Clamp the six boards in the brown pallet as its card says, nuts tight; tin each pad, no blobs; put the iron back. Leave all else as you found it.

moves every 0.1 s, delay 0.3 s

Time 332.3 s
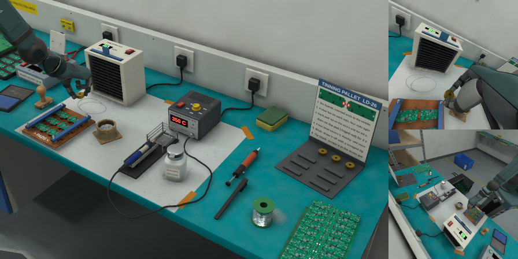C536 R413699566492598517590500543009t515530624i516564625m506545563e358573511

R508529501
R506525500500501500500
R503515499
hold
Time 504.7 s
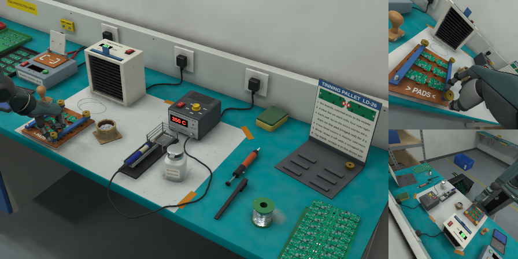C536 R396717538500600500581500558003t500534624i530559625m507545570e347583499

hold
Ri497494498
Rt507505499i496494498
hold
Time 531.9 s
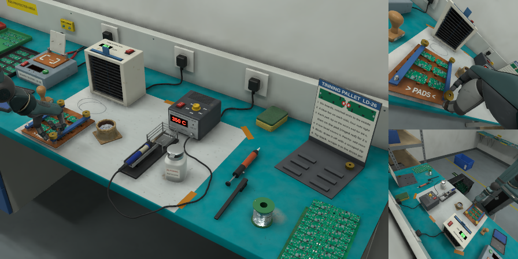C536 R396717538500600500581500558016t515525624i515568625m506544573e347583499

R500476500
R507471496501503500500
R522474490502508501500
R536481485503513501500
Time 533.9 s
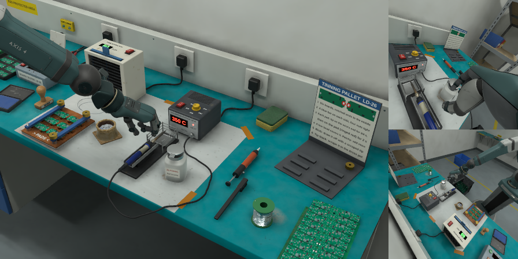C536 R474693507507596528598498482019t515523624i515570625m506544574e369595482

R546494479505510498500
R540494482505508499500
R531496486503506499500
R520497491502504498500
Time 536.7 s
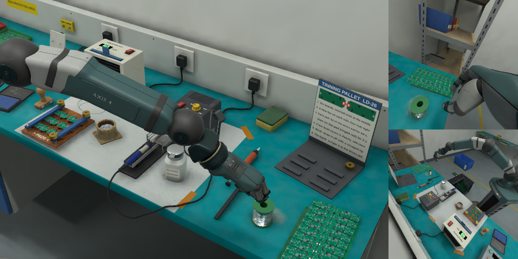C536 R540688450526592531577500436019t515523624i515570625m506544574e419616467

B566501516
B567501518
B566501518
B563501516
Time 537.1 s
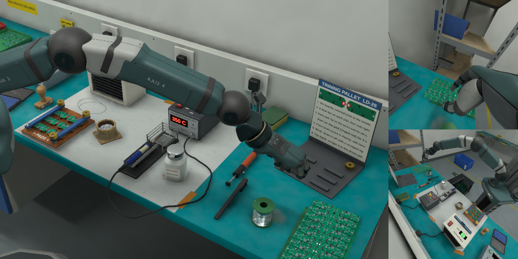C536 R566689471524592532580500440019t515523624i515570625m506544574e445616481

B558501515
B552501514
B545501512
B536500508
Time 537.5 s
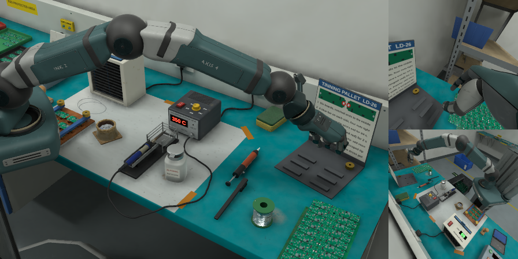C536 R592689493522592533583500445019t515523624i515570625m506544574e471616497

B526500506
B516500505
hold
hold
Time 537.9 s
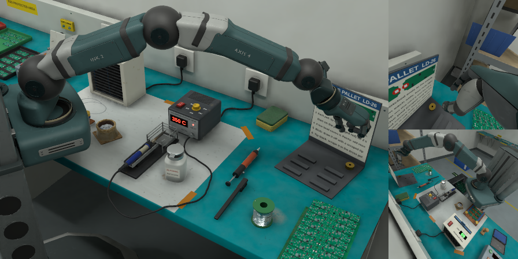C536 R607689506521592534585500447019t515523624i515570625m506544574e485616507

hold
hold
hold
hold
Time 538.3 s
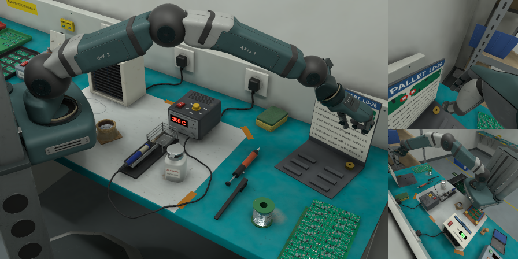C536 R608688508521592534585500448019t515523624i515570625m506544574e487616508

hold
R500502500
R501509500
R502519500
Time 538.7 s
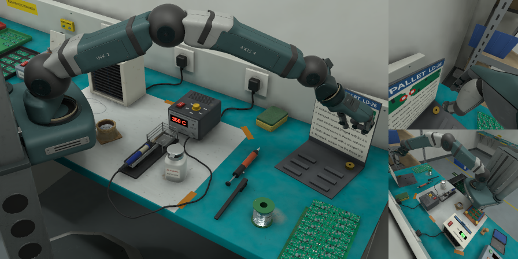C536 R608689508521592534585500448019t515523624i515570625m506544574e487616508

R503531500
R504538500
R504540500
R504538500
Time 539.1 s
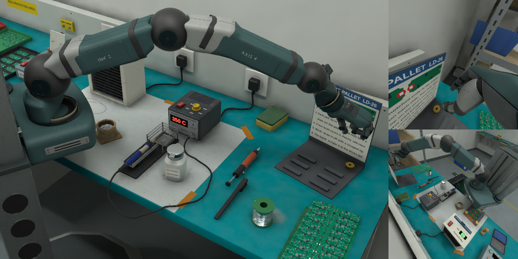C536 R609697508521592534585500448019t515523624i515570625m506544574e489621508

R503530500
R502521499
R501510499
R500503500
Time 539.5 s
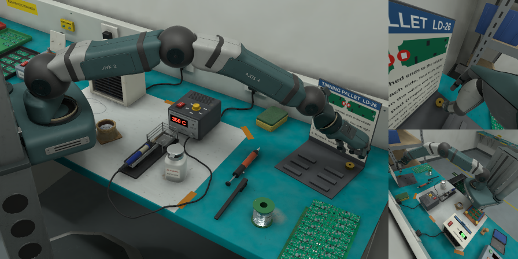C536 R611713508521592534585500448019t515523624i515570625m506544574e492632508

hold
hold
hold
hold
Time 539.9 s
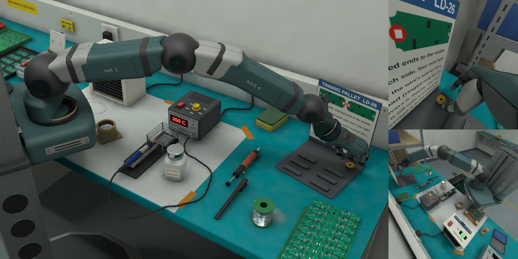C536 R611715508521592534585500448019t515523624i515570625m506544574e493634508

hold
R499500500
hold
hold
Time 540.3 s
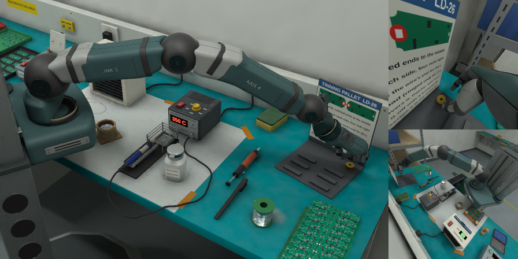C536 R611715508521592534585500448019t515523624i515570625m506544574e493634508

hold
R503506505499498500500
R505512509
R505514509500498501500
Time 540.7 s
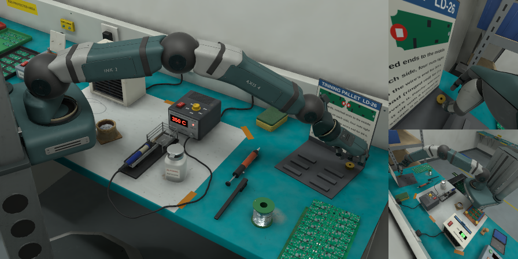C536 R611716508521592534585500448019t515523624i515570625m506544574e493633508

R504513506
R502512503
R500511501
R500506500
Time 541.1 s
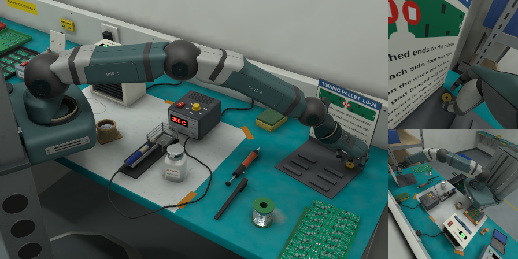C536 R613721511519592534587500450019t515523624i515570625m506544574e494641509

R500502500
hold
Rt500504500i499496500
hold
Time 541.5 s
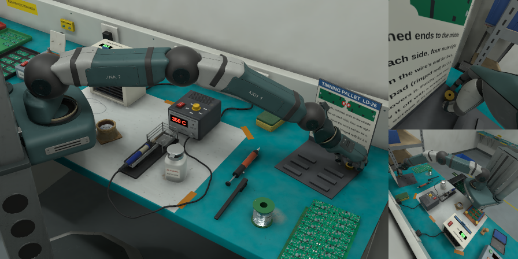C536 R613724512519592534587500450019t515523624i515570625m506544574e494643509

Ri500496500
Rt500503500i500495500
Rt500503500i500495500
Ri500495500
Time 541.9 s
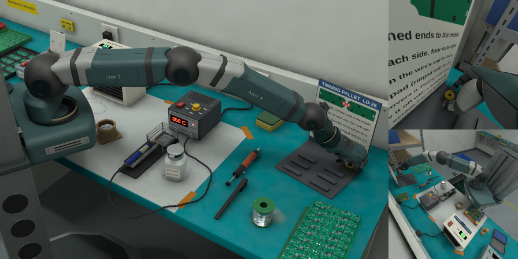C536 R613724512519592534587500450014t515527624i515567625m506544574e494643509

Rt500499500i500499500
Rt501503500i501496499m500500499
Rt501507498i501493497m500500497
Ri501493498
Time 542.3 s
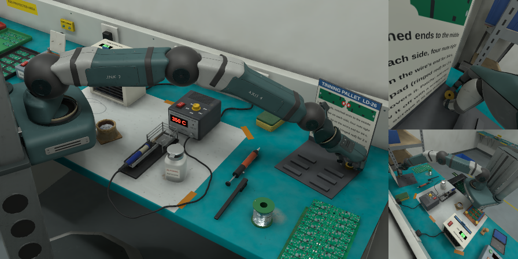C536 R613724512519592534587500450011t515527624i515564626m506544574e494643509

Rt501509498i501493498m500500497
Rm500500497
Rt500508499m500500497
Rm500500497
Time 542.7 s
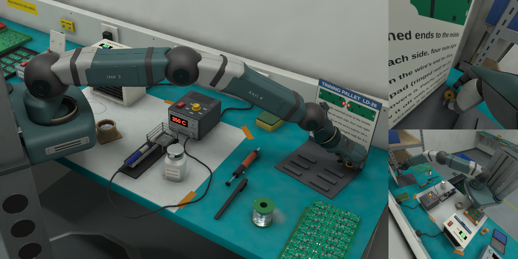C536 R613724512519592534587500450010t515528624i515563625m506544571e494643509

hold
Rt501507498m500500497
hold
hold
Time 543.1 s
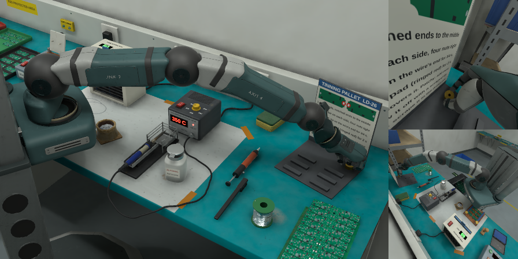C536 R613724512519592534587500450010t515529624i516563625m506544568e494643509

Rm500500497
hold
hold
R499489499
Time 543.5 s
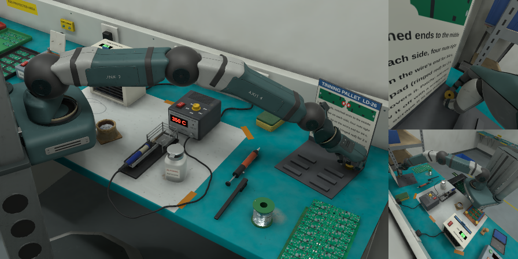C536 R613724512519592534587500450010t515529624i516563625m506544565e494643509

R498478497
R493469491500501500500
R487465486500502500500
R477464490
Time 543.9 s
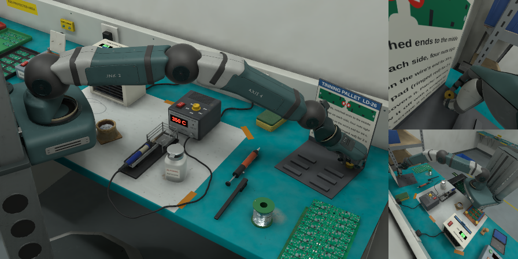C536 R612719511520592534586500450010t515529624i516563625m507544563e494639509

R466467500
R460478515500498501500
R457489527500496501500
R456495532500495501500
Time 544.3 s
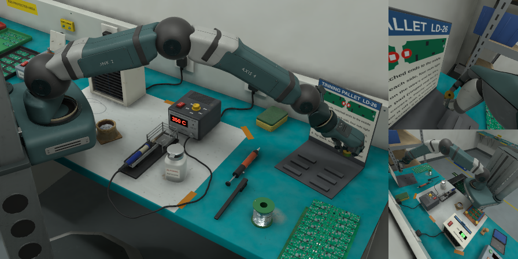C536 R603705508521592533585499448010t515529624i516563625m507544563e487617508

R456495533500495501500
R456495534500495501500
R456496534500494501500
R456496535500494501500
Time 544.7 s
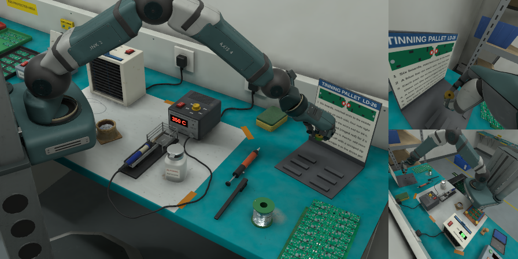C536 R584701520519592534589499453010t515529624i516563625m507544563e477600513

R457495535500493501500
R456495535500493501500
R456496535500493501500
R456496535500492500500
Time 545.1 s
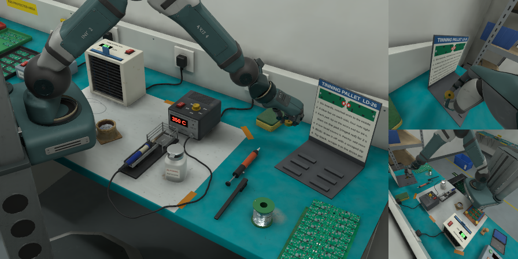C536 R564698534515592536592500462010t515529624i516563625m507544563e466589518

R456495535500492500500
R457495535500492501500
R457495535500491501500
R456495535500490501500
